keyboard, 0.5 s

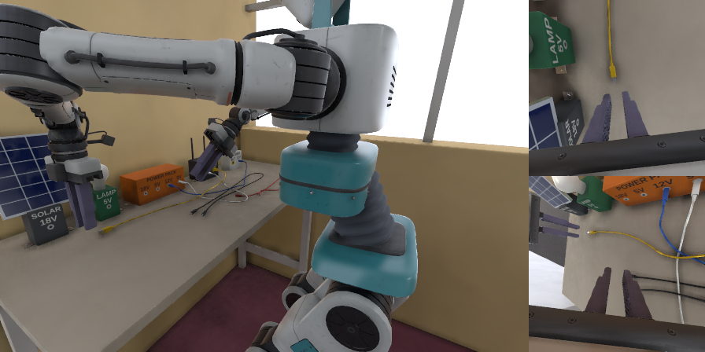R -211 239 745, -49 70 -52, 35 70 62, 21. L -436 300 537, 0 100 0, 91 0 -41, 21. Base. Camera 352, 1 30 95, 100 -2 0

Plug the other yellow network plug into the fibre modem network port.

R> a1
